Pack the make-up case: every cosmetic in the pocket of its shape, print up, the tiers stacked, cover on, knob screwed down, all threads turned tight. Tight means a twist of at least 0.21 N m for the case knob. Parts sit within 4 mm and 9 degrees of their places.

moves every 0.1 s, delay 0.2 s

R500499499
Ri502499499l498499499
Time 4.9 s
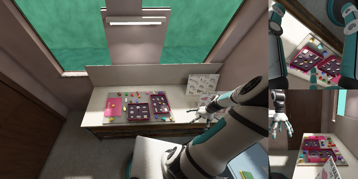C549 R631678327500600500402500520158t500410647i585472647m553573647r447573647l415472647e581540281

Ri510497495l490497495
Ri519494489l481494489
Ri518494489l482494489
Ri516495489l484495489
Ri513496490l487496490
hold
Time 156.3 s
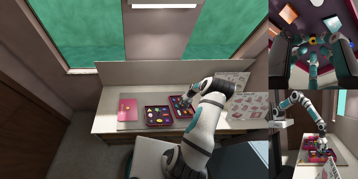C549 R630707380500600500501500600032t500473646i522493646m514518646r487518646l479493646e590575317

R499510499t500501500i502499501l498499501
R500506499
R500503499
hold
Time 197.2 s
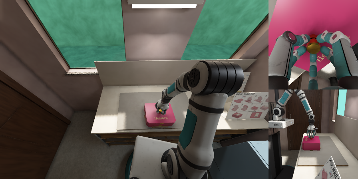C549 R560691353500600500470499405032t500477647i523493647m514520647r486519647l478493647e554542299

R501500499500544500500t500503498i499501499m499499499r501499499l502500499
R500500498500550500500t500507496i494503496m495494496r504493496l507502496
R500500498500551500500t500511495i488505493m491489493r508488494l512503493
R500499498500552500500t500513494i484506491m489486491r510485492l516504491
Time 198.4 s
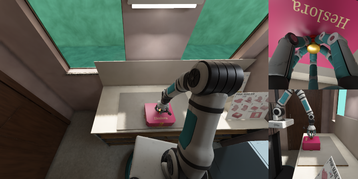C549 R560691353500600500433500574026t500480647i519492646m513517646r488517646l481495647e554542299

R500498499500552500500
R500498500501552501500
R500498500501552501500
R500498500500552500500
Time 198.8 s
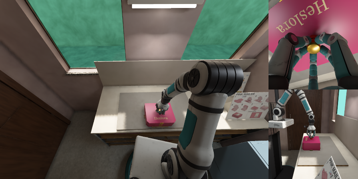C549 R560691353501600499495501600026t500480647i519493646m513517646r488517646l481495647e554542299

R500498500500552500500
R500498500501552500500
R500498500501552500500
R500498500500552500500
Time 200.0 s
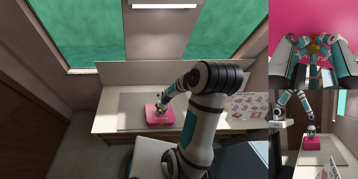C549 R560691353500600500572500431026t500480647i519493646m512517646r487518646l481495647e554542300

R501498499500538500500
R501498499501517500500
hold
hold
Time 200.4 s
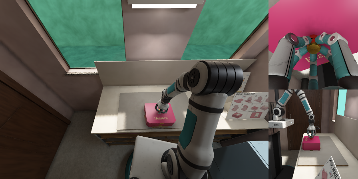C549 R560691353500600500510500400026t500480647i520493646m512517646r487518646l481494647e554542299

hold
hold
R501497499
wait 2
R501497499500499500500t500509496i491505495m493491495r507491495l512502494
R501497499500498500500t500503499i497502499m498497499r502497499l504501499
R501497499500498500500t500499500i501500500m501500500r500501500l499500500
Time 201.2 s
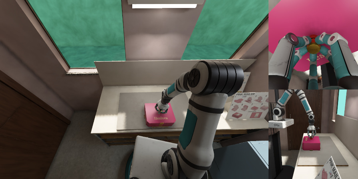C549 R560691353500600500507500400026t500480647i520493646m512517646r487517646l481494647e554542299

R501497499500497500500m501500500
R501498499500496500500t500499499i501500499m501500499r500501499
R501498499500491500500m500500499l500500499
R501498498500474500500t500497499i503499499m502502499r498502499l497499499
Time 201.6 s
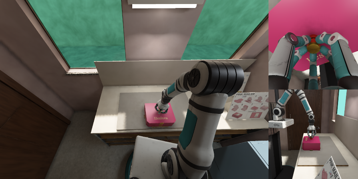C549 R560691353500600500511500401030t500478648i521493647m513519647r486519647l479494647e554542299

R500499498500457500500t500495500i504498500m503504500r497504500l495498499
R500499498500450500500t500496500l495498499
R501499498500449500500i502499501m502502500r499502500
R501499498500449500500m500499500r501499500l499499500
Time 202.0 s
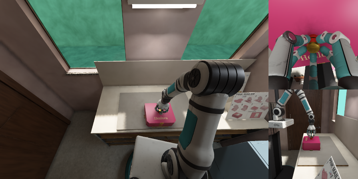C549 R560691353500600500555500416036t500474647i524492646m515521646r484522646l476493646e554542299

R501499499500448500500
R500499499500448500500m499499500
R500499499500448500500
R501500499500448500500
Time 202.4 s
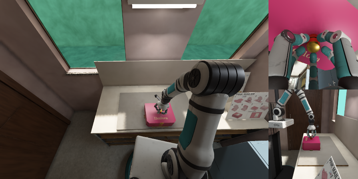C549 R560690353500600500596500471038t500473647i525491647m516522647r484522646l474491646e554542299

R501500499500449500500
R501499499500449500500
R501499499500448500500
R501499499500448500500
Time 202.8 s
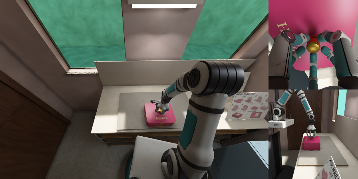C549 R560691353501600500583500556037t500473647i525491647m516521647r485521646l474491646e554542299

R501499499500448500500
R501499499500448500500
R500499498500449500500
R500499499500449500500
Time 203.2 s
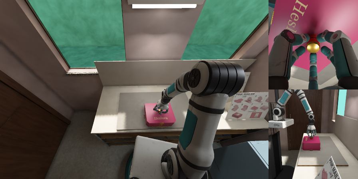C549 R560690353500600500527500596037t500473647i525491647m516521647r485521646l474491646e554542299

R501499499500448500500
R501499499500448500500
R501499499500448500500
R501499499500448500500
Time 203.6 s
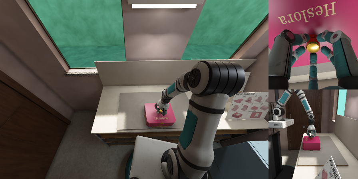C549 R560690353500600500450500587037t500473647i525491647m516521647r485521646l474491646e554541299

R500500499500449500500
R500500499500449500500
R501499499500448500500
R501499499500448500500
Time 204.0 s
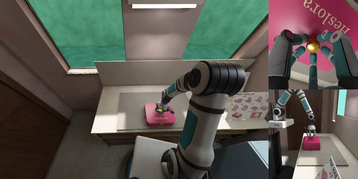C549 R560691353500600500403500526037t500473647i525491647m515521647r485521646l474491646e554542299

R501499499500448500500
R501499498500448500500
R501499498500449500500
R500499499501449500500
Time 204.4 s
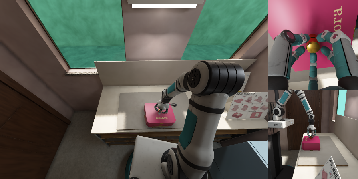C549 R560691353500600500414500449037t500473647i525491647m515521647r485521646l474491646e554542299

R500499499501462500500
R501499499500483500500
hold
hold
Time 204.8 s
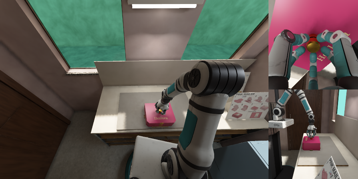C549 R560690353500600500468500405037t500473647i525491647m515521647r485521646l474491646e554542299

hold
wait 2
R500500499
hold
hold
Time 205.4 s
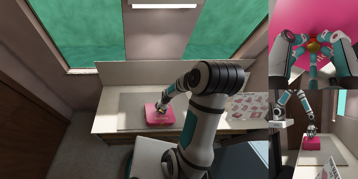C549 R560690353500600500471500404037t500473647i525491647m515521647r485521646l474491646e554542299

Rt500501500l499500500
R501499498500502500500t500504500i496502500m498497500r502497500l503501500
R501499498500504500500t500505500i495502500m497496500l504502500
R501499499500506500500t500505500i495502500r503496500
R501500499500511500500t500501500i495502500m497496500r503496500l504502500
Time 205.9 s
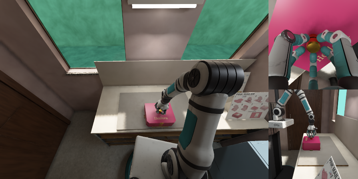C549 R560691353500600500470500405036t500474647i525492647m515521647r485521646l474491646e554542299

R500500499500527500500i499500500m497496500r503496500l504501500
R500499499500543500500m500500499r503496500l504501500
R501499499501550500500t500505498i494502497m497496497r502496498l504501498
R501499499501552500500t500510496i488505494m493492494r505492495l509502495
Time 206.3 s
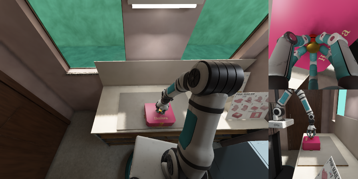C549 R560691353500600500449500414029t500477647i521493648m513518647r488518647l478493647e554542299

R501499499500552500500t500514494i483507491m490487492r508488492l514504492
R501499499500552500500r508488492
R501498498500552500500
R500498498500552500500t500511495m492487493l513503493
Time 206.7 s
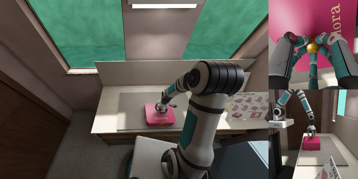C549 R560691353500600500403500475026t500478647i520493647m512517646r489517647l480494646e554542299

R500498499500552500500i485505492r508487492
R501498498500551501500
R501498498500551501500
R500498498500552500500t500511494m493486492
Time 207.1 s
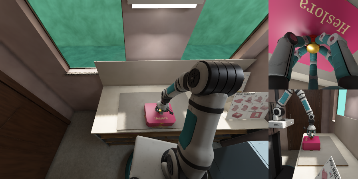C549 R560691353500600500420500560025t500479647i519494647m511517646r488516646l480494646e554542299

R500498498500552500500
R500498498500552500500
R500498498500552500500
R500498498500551500500
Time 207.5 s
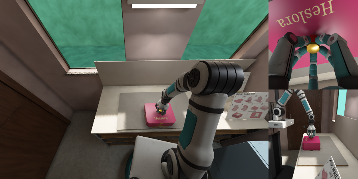C549 R560691353500600500477500597025t500479647i519494647m511517646r488516646l480494646e554542299

R500498498500551500500
R500498498500552500500m494486493l513504493
R500498498500552500500
R500498498500552500500
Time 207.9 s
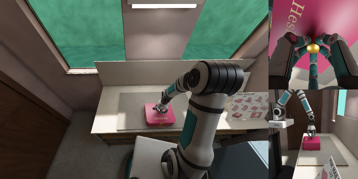C549 R560691353500600500553500585025t500479646i519494647m512517646r488517646l480494646e554542299

R500498498500552500500
R500498498500551500500
R500498499500551500500
R500498499500552500500
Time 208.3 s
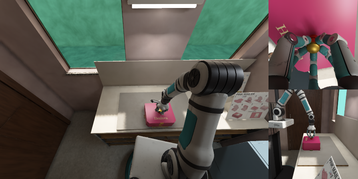C549 R560691353500600500598500522026t500479646i519494647m512517646r489517646l480494646e554542299

R500498499500552500500
R500498499500552500500
R500498499500552500500
R500497499501552500500
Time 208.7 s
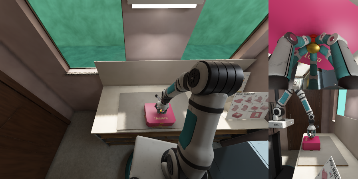C549 R560691353500600500584500446026t500479646i519494647m512517646r489517646l480494646e554542299

R500497499501551500500
R500498499500537500500
R500497499500517500500
hold
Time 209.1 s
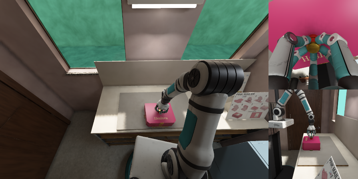C549 R560691353500600500514500401025t500479646i520493647m512517646r489517646l480494646e554542299

Rt500511495m493486492r506486491l513502493
Rt500510495i485506492m494486493r506487492l512502494
R501497499500499501500t500505498i493503497m497493497r503494497l506501498
R501497499500498501500t500500499i499500500m500501500r500501500l500501500
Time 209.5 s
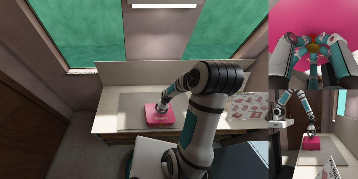C549 R560691353501600500506500400025t500479647i520493647m513517646r489516646l480494646e554542299

R500498499500497500500t500499500i501500500l499501500
R500498499500497500500m501501500r500501500
R501498499500497500500t500499499i500500499l499500499
R501499499500495500500i501499499m501500499r499501499l499500499
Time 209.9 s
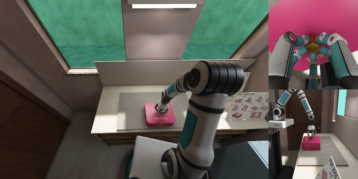C549 R560691353500600500509500400029t500477647i522493648m513519647r488518647l479494647e554542299

R501499499500482500500t500496499i503498499m503502499r498503499l496499499
R501499499500463500500t500497500i503498499m503503499r498503499
R500499499500451500500i502499500m502502500l498499500
R500500499500448500500i502500501
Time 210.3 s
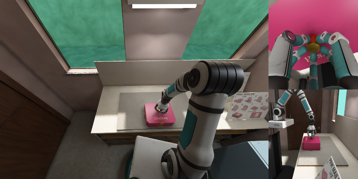C549 R560691353500600500530500405033t500475646i523492647m515520646r487520646l477493645e554542299

R501500499500448500500i501500500r499501501l500499501
R501499498500448501500
R501499499500448501500
R501499499500448500500
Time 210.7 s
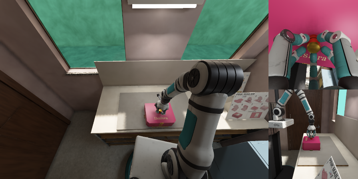C549 R560691353501600500584500446037t500473646i525492647m516521646r485521646l475492646e554542299

R501499499500448500500
R500499499500448500500
R501499499500448500500
R501499499500448500500
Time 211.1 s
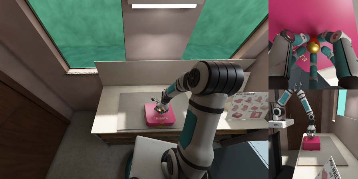C549 R560691353500600500597500523038t500473646i525492647m516521646r485522647l475492646e554542299

R501499499500448500500
R500499499500448500500
R500500499500448500500
R501500499500448500500
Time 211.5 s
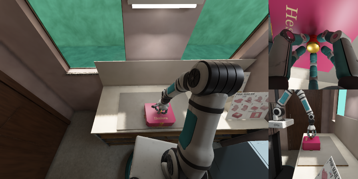C549 R560691353500600500552500586038t500473646i525492647m516521646r485522647l475492646e554542299

R501499499500448500500
R501499499500448500500
R501499498500448500500
R501499498500448500500
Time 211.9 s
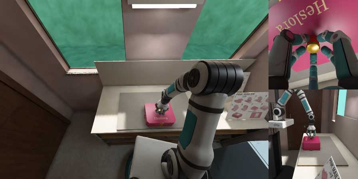C549 R560691353500600500465500594038t500473646i525492647m516521646r485522647l475492646e554542299

R500499499500448500500
R500499499500448500500
R501499499500448500500
R501499499500448500500
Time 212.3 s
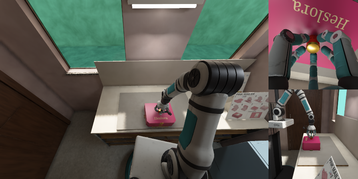C549 R560691353500600500408500540038t500473646i525492647m516521646r485522647l475492646e554542299

R501499499500448500500
R500499499500448500500
R501499499500448500500
R501499499500448500500
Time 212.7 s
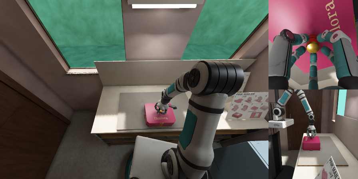C549 R560691353500600500404500472038t500473646i525492647m516521646r485522647l475492646e554542299

R501499499500449500500
R500499499500455500500
R500499499500474500500
hold
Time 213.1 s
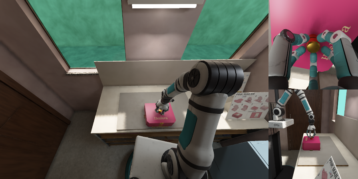C549 R560691353500600500453500412038t500473646i525492647m516521646r485522647l475492646e554542299

hold
R501500499500502501500r500499500
R501500499500504501500t500503500i496501500m498497500r502496500l504501500
R501499499500507500500t500504500i495502500m497497500r503495500
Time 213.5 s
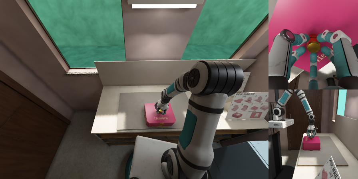C549 R560691353501600500474500403038t500473646i525492647m516521646r485522647l475492646e554542299

R501499498501512500500m497497500l504501500
R501499498501527500500t500504500i495502500m497496500r503495499l505502500
R501499499500543500500t500502500i500500499m497496500r503495499
R500499500500550500500t500499500m497496500r500499499l500500499
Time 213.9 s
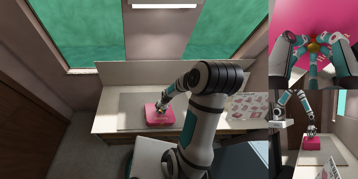C549 R560691353500600500464500407030t500477646i522492647m514519646r487518647l478493647e554542299

R501499499500552500500t500502499i495502498m498498498r502496498l504500498
R501499499500552500500t500507497i488504495m494493495r505492495l510502495
R501499499500552500500t500511495i484506493m491490492r509487492l516504492
R501499499500552500500t500511494i484505492m491488492r510486491l517504491
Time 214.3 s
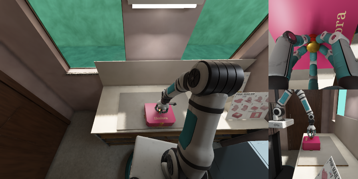C549 R560691353500600500407500463028t500477647i521493646m513517647r488517647l478494647e554542299

R501498499500552500500t500510495
R501498499500552500500r509487492
R501498499500552500500l516503492
R501498498500552500500
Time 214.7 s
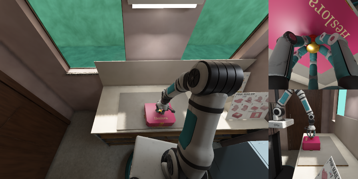C549 R560691353500600500405500531025t500479646i520494646m512516646r489516646l479495646e554542299

R501498498500552500500
R501498498500552500500
R500498498500552500500
R500498498500552500500
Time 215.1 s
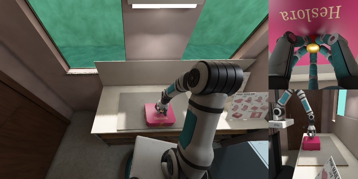C549 R560691353500600500465500594025t500479646i520494646m512516646r489516646l479495646e554542299

R500498498500552500500
R500498498500552500500
R500498498501552500500
R500498498501551500500
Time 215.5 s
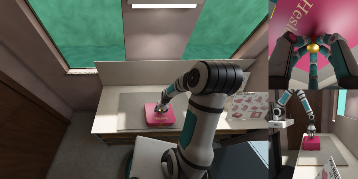C549 R560691353501600500543500590025t500479646i520494646m512516646r488516646l479495646e554542299

R500498498500551501500i485503493m490489493l517502492
R500498498500552501500
R500498498500552500500
R500498499500552500500
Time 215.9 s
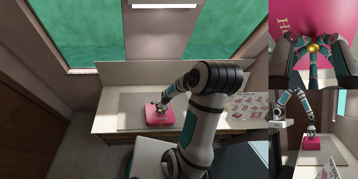C549 R560691353500600500594500533025t500479646i520494646m512516646r489516646l479495646e554542299

R499498499500552500500
R499498499500552500500
R500498499500552500500
R500497499501552500500
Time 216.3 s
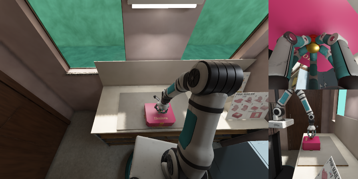C549 R560691353500600500594500465025t500479646i520494646m512516646r489516646l479494646e554542299

R500497499501552500500
R500498499500552500500
R500498500500538500500
R500497500500517500500
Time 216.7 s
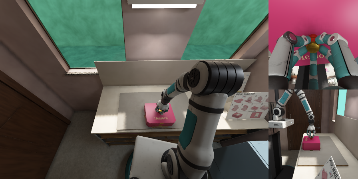C549 R560691353500600500540500408025t500478646i520493647m512516646r489516646l479494646e554542299

hold
hold
R500497499501498500500t500507497i489502495m493492495r506490495l512501495
R500497500501497500500t500502499i497501499m498498499r502497499l503500499
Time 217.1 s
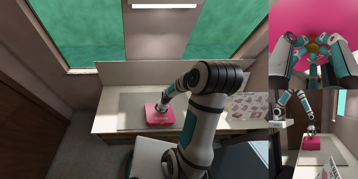C549 R560691353500600499506499400025t500478646i520493647m512516646r489516646l479494646e554542299

R500498500500497500500t500499500i501500500m500501500r500501500l499500500
R500498500500496500500
R500498499500495500500m500500499r500501499
R500499499500491500500t500499499i500499499m501500499r500500499l499500499
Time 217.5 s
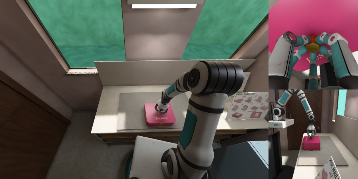C549 R560691353500600500510500400028t500477646i522494647m513518647r488517647l478494647e554542299

R501499499500474500500t500497499i502498499m502501499r498502499l497499499
R501499499500457501500t500496500l497499500
R500499499500450501500t500498500m502501499
R500500499500448500500t500501500m501501500
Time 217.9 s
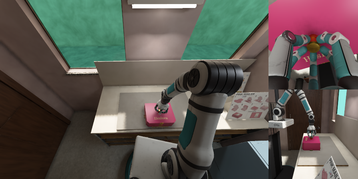C549 R560691353500600500538500408032t500475646i523493647m514519646r486519646l477494646e554542299

R501500499500448500500
R501500499500448500500t500501500
R501499499500448500500i501500500m500501500r499501500l499499500
R500499499500448500500
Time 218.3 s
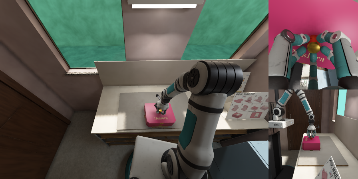C549 R560691353500600500588500453034t500475646i524492646m515520646r486520646l475493646e554542299

R500499499500448500500t500499500
R501499499500448501500t500499500
R501499499500448501500t500499500
R501499499500449500500t500499501m500501501
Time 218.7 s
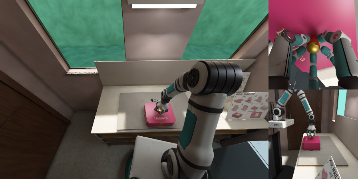C549 R559691353501600500595499531035t500475646i525492646m515521646r485521646l475492646e554542299

R501499499500448500500
R501499499500448500500
R501499499500448500500
R500500498500448500500
